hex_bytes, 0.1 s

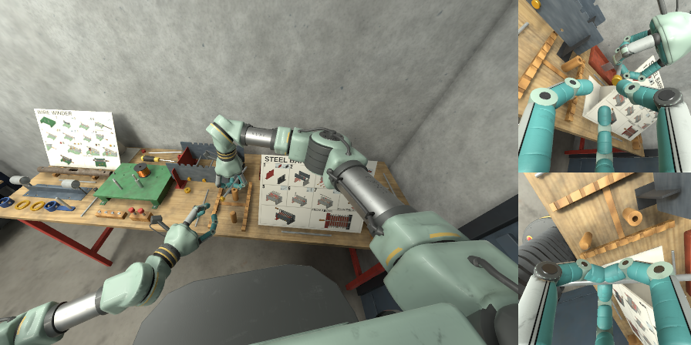R -100 520 432, 0 100 0, 84 0 55, 1, tips 0 -6 130, 6 3 130, -12 7 132. L -168 508 309, 38 23 90, 9 -97 21, 33, tips 0 25 147, 21 -12 146, -22 -13 146. Base. Camera 1522, 0 72 69, 100 0 0

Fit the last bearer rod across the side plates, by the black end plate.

800800800800800800E288008008008008008008008008007E580280A800800800C40800800800800800800800800800800800800
